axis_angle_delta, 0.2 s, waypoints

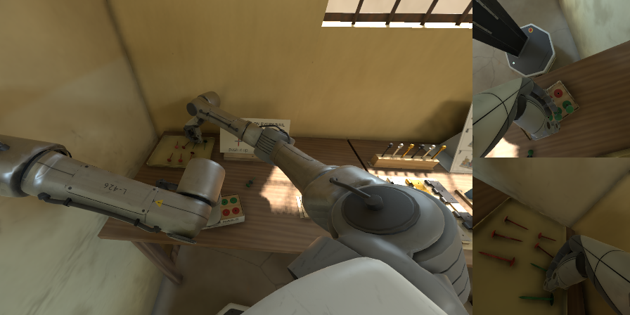R 808 -280 843, -11 -6 -99, 80 58 -12, 0, tips 19 46 122, 19 58 123, 7 47 73, -11 44 65. L 435 -142 917, 73 -32 -60, 55 -24 80, 18, tips 16 -33 134, 25 -68 135, 7 -68 135, -10 -43 71. Base. Head -34 43. Camera 125 -49 1392, 60 -41 -69, -57 -82 0

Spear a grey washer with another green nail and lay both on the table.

right position: -0.1 -0.1 0.5; thumb: 0.0 0.3 -0.1; index: 0.0 -0.3 -0.1; middle: 0.0 0.0 -0.3; ring: 0.0 0.1 -0.2
left position: -0.6 0.3 2.0; rotation: 0.96 -0.21 0.20 0.1; gripper: 1.8; thumb: 0.0 0.0 0.0; index: 0.0 0.0 0.0; ring: 0.0 0.0 0.0
base: 0.0 0.0 0.0
